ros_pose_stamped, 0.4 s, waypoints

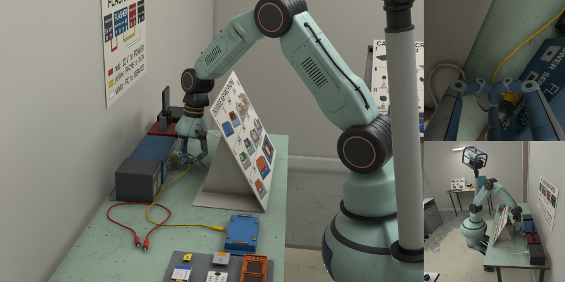R 442 -222 821, 10 10 -99, 99 -4 10, 0, tips 0 -6 132, 5 3 132, -7 2 132. Base. Camera 179 1260 1472, 12 -93 -36, -99 -14 2
pose: {position: {x: 0.4423, y: -0.2215, z: 0.8208}, orientation: {x: -0.718, y: -0.692, z: -0.072, w: 0.001}}
gripper: {position: 0.0000}
thumb: {thumb_x: 0.0000, thumb_y: -0.0060, thumb_z: 0.1323}
index: {index_x: 0.0049, index_y: 0.0030, index_z: 0.1322}
middle: {middle_x: -0.0067, middle_y: 0.0017, middle_z: 0.1316}
base: {forward: 0.0000, left: 0.0000, turn_left: 0.000}

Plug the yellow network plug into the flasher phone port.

pose: {position: {x: 0.4415, y: -0.2213, z: 0.8206}, orientation: {x: -0.718, y: -0.692, z: -0.072, w: 0.001}}
gripper: {position: 0.0131}
thumb: {thumb_x: 0.0000, thumb_y: -0.0152, thumb_z: 0.1329}
index: {index_x: 0.0136, index_y: 0.0074, index_z: 0.1328}
middle: {middle_x: -0.0135, middle_y: 0.0082, middle_z: 0.1332}
base: {forward: -0.0002, left: 0.0000, turn_left: 0.000}
